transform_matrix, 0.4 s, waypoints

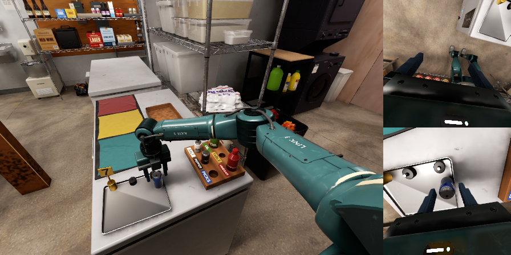R 527 -78 904, 0 0 -100, 0 -100 0, 55. L 333 311 1184, 0 -1 -100, 1 -100 1, 110. Base. Head -24 36. Camera 110 -36 1408, 74 -33 -58, -41 -91 0
right matrix: 1.000 0.000 0.000 0.527 0.000 -1.000 -0.004 -0.078 0.000 0.004 -1.000 0.904; gripper: 0.055
left matrix: 1.000 0.009 0.003 0.333 0.009 -1.000 -0.006 0.311 0.003 0.006 -1.000 1.184; gripper: 0.110
base: 0.000 0.000 0.000
head: -0.418 0.620

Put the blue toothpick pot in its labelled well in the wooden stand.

right matrix: 1.000 0.000 0.002 0.527 0.000 -1.000 -0.004 -0.078 0.002 0.004 -1.000 0.890
